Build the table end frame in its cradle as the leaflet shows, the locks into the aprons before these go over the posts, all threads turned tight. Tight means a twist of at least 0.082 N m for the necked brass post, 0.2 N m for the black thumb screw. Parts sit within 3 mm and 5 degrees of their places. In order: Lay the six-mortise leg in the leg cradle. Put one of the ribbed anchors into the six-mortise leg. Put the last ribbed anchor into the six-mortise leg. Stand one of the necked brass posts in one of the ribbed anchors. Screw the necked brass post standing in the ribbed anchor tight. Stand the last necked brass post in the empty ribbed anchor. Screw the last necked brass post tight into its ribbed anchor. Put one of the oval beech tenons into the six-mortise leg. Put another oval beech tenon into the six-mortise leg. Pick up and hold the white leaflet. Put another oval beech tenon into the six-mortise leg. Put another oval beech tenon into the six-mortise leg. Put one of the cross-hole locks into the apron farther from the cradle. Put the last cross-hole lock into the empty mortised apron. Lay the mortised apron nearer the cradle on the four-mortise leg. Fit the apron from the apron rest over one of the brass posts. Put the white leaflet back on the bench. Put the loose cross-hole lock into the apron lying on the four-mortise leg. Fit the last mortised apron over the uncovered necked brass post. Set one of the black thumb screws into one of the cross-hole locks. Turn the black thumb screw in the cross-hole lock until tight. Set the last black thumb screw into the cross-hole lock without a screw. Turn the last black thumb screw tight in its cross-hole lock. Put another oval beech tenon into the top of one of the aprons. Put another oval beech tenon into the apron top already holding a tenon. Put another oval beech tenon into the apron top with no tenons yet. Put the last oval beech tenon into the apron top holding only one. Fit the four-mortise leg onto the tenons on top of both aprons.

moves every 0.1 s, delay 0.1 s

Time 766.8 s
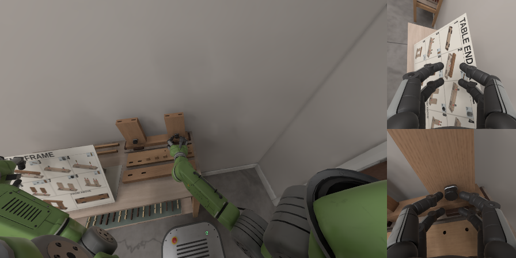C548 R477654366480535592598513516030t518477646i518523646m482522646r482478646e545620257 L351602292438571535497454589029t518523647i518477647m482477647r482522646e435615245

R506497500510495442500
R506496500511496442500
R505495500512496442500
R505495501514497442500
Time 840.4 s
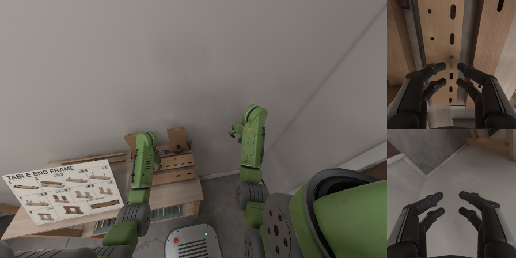C548 R567647371506594533408492539029t518477647i518522646m482523646r482477647e553623282 L444684341497600499518500402020t518518647i518482647m482482646r482518647e450636265

L500508499
hold
hold
hold
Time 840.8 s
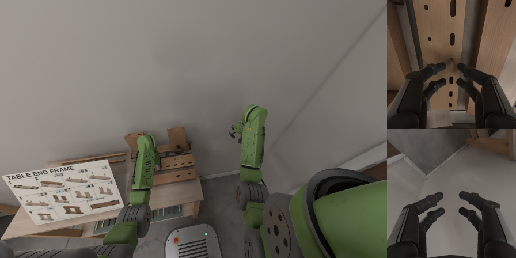C548 R567647371506594533408492539029t518477647i518522646m482523646r482477647e553623282 L444687340497600499518500402020t518518647i518482647m482482646r482518647e450637265

Lt500494500i500505500m500504501r500494500
hold
Lt500494500i500505500m500505500r500494500
Lt500494500i500505500m500506500r500494500
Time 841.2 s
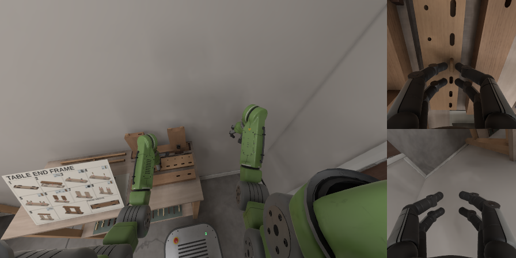C548 R567647371506594533408492539029t518477647i518522646m482523646r482477647e553623282 L444687340497600499518500402011t518513647i518486647m482485647r482514647e450637265

Lt500494500i500505500m500506500r500494500
Lt500494500i500505500m500506500r500494500
Lt500500499i500501499m500506499r500494499
Lt500496498i500506498m500504498r500496498
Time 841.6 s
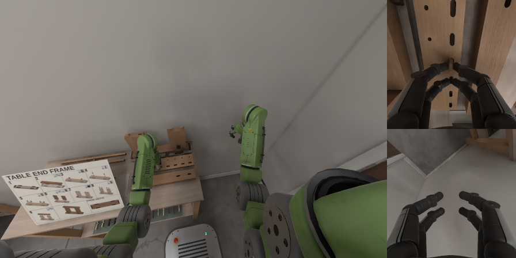C548 R567647371506594533408492539029t518477647i518522646m482523646r482477647e553623282 L444687341497600499518500402005t518508648i518488648m482491647r482508647e450637265

Lt500491496i500513494m500510495r500490495
Lt500485493i500520491m500517491r500483491
L499498499t500484493i500521490m500518491r500482490
L500495499t500485493
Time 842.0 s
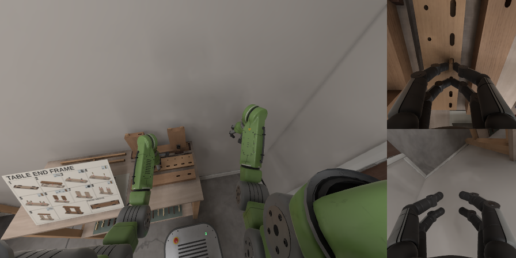C548 R567647371506594533408492539029t518477647i518522646m482523646r482477647e553623282 L444687340497600499518500402003t518508647i518489647m482494646r482505646e450637264

L500491499i500521490m500517491
L500486499t500486493
L496476502501505502500
L490463508501515503500
